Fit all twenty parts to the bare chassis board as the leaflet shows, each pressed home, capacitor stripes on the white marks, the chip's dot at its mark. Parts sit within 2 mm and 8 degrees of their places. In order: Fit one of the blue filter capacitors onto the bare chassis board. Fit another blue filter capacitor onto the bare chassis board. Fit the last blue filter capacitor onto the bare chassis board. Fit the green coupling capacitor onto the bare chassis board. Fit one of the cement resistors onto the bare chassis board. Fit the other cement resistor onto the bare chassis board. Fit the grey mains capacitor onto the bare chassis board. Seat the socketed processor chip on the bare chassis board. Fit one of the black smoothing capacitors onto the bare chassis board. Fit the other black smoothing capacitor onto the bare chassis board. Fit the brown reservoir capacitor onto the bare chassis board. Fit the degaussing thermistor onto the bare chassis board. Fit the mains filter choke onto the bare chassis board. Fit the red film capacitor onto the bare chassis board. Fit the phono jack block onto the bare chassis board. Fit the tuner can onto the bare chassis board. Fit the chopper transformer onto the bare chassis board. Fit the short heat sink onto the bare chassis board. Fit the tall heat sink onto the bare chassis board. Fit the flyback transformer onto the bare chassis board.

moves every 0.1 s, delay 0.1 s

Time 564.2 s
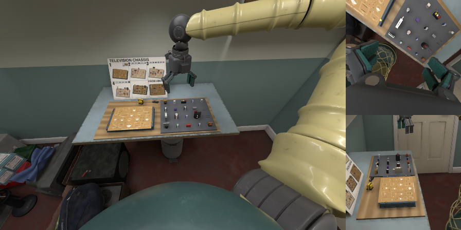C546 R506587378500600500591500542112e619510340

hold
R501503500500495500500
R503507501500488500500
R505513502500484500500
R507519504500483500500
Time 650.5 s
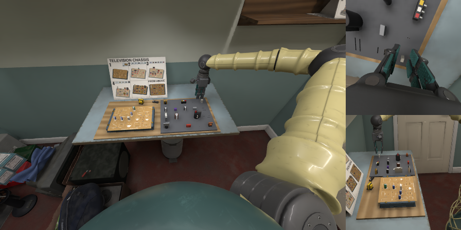C546 R551639431500600500493500600028e633549349

R510511504
R502507501
hold
hold
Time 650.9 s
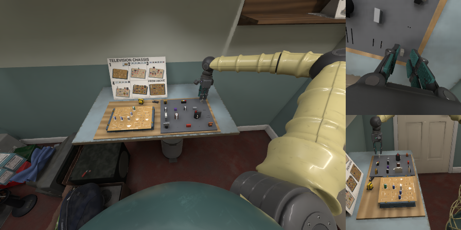C546 R554642432500600500493500600028e634550349

hold
hold
hold
R498499499
hold
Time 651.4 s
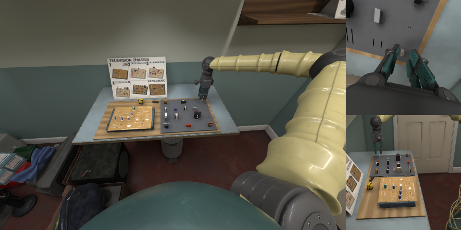C546 R554642432500600500493500600028e633549349

hold
R499499500
hold
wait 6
R502509498500499500496
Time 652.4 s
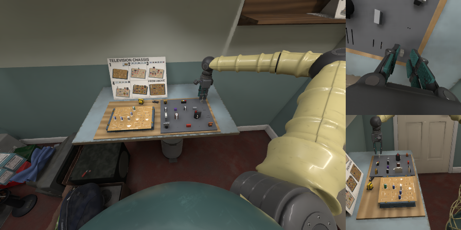C546 R553641432500600500493500600028e633549349

R503519497
R503521497
R501515499
R499507499
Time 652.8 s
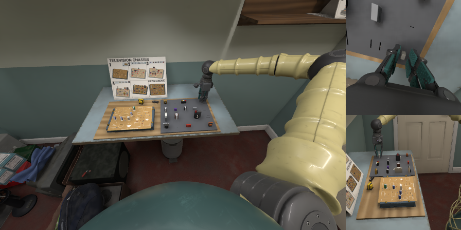C546 R554648431500600500492500600024e633551349

hold
hold
R500500500500500500476
hold
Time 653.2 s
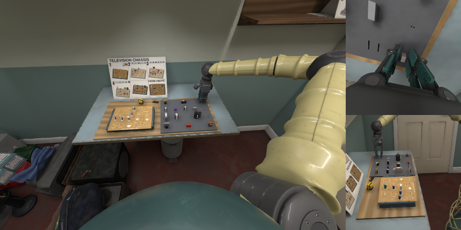C546 R554650431500600500492500600024e633551350

hold
hold
hold
R499498499
R499496499
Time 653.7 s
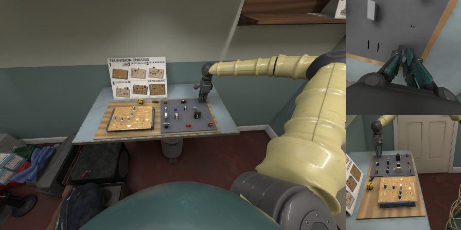C546 R554650431500600500492500600009e633551350

R500493499
R500492500
hold
R499498500
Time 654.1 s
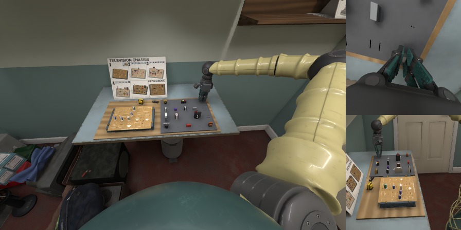C546 R554648431500600500492500600009e633551349

hold
hold
R492492496e500500500
R483485493
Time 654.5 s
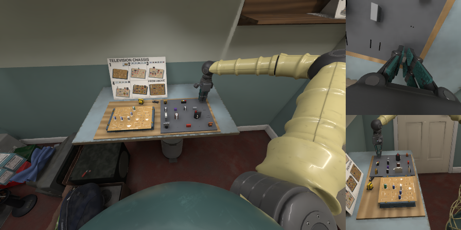C546 R553646431500600500492500600009e633551349

R469486488
R456491483
R450494480e476487516
R450495480e476489516
